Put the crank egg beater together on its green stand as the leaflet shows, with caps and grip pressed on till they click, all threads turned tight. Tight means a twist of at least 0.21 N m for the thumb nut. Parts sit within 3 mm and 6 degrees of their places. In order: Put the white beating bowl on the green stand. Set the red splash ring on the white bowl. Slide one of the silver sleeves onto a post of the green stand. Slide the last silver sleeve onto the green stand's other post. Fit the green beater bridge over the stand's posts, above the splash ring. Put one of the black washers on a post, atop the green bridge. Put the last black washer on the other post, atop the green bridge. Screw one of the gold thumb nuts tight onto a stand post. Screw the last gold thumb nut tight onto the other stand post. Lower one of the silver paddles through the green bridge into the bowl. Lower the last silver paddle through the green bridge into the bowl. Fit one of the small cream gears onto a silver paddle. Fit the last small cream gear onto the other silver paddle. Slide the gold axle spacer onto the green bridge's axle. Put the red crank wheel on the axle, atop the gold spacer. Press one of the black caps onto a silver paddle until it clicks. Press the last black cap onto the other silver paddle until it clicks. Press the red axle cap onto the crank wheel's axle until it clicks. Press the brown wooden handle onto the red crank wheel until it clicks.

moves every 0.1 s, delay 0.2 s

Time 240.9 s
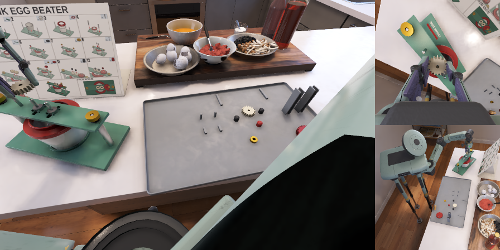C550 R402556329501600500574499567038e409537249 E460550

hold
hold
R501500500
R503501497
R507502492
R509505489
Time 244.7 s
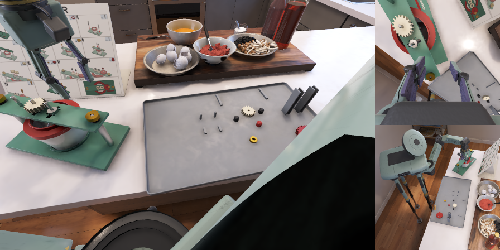C550 R441557331499600500552500585056e414528251 E460550

R556514510500488499500e502508536
R555515510500487499500e503510539
R556516510500487499500e507507540
R555516510500488499500e511505541
R556515510500488499500e515505543
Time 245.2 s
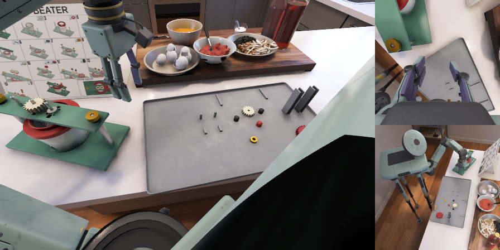C550 R469565336499600500531500595056e416530269 E460550

R555515510501487499500e517509546
R555516510501487500500e521512549
R554516510500488500500e525509546
R555515510500488499500e529509544
R555515510501487499500e532508541
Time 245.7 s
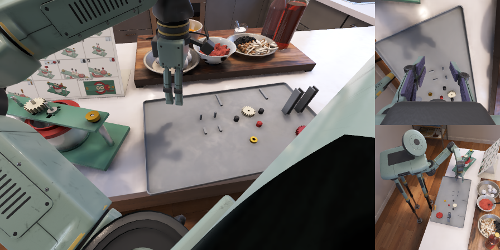C550 R498573342499600500509501600056e426534294 E460550

R556516511501487499500e535505537
R554515510501488499500e538509537
R555515510501487499500e541509535
R555516510500487499500
R554515510500488499500
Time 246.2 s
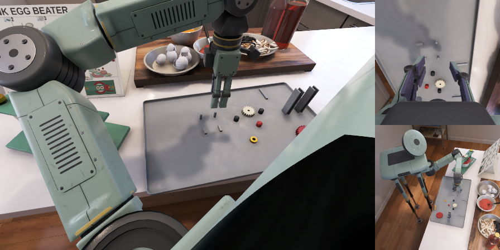C550 R527581347499600500486500599056e446538314 E460550

R551514510501489499500e544512525
R544513509501490499500e538517522
R531512507501492499500
R518508504501495500500
R506503502
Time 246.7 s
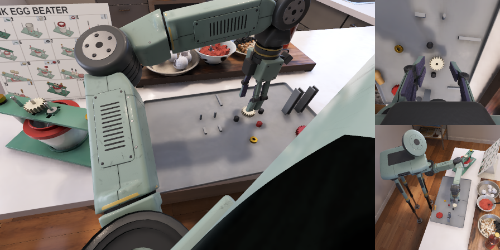C550 R552588352500600499467500595056e467542326 E460550

R501501501
hold
hold
R499509500
R499519499
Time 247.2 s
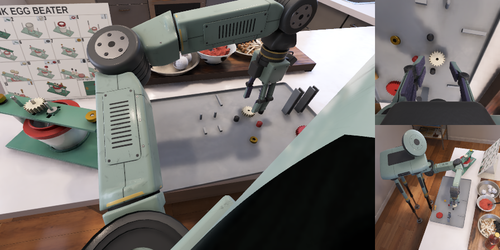C550 R553589352500600500466500594057e468542326 E460550

R499523499
R500521500
R500514500
R500506500
R500502500
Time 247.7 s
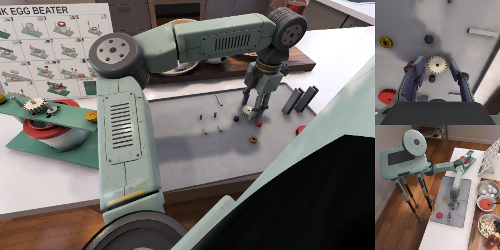C550 R553599352500600500466500594057e467546327 E460550

hold
hold
R500499500500500500460
R500499500500500500460
R500500500500500500460
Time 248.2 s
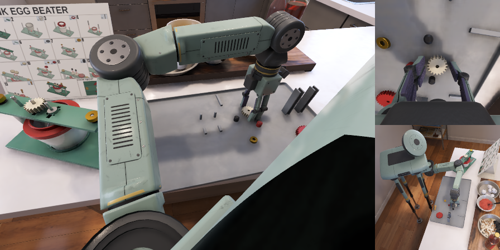C550 R553599352500600500466500594056e467546327 E460550

R500500500500500500460
R500500500500500500460
R500500500500500500490
R500500500500500500490
R500500500500500500490
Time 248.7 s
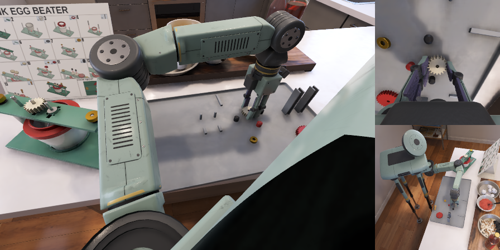C550 R553599352500600500466500594039e467546327 E460550

hold
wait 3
R498490499
R492480498
R476475495
R459478492500501500500
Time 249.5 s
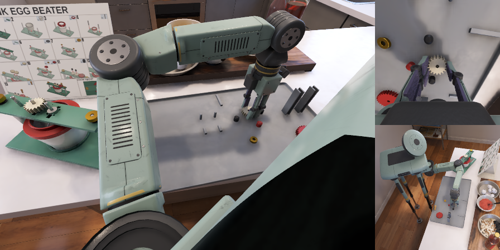C550 R552597352500600500466500594038e466544326 E460550

R449480490
R446482489499501500500
R445483488
R445484488499501501500
R445484489499501501500
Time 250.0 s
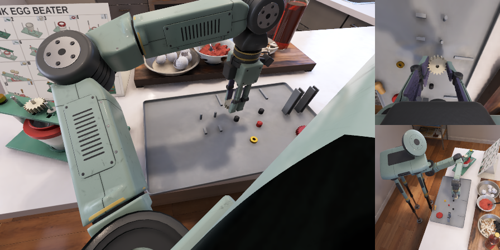C550 R530586347501600501467499595038e444541315 E460550

R446484489
R446484489499501500500e464508469
R444483488e466507466
R444483488499501501500e469495457
R445483488e473492455
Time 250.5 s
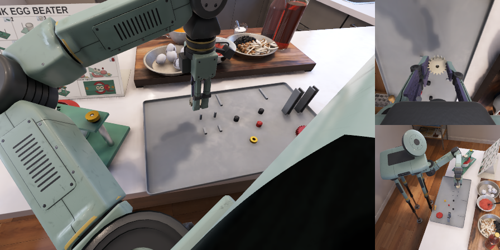C550 R501577341501600501469500595038e423544297 E460550

R446483489500501501500e477492454
R445484489e480493453
R446484489499501500500e484496458
R446484489e488492456
R446484489499501501500e491492457
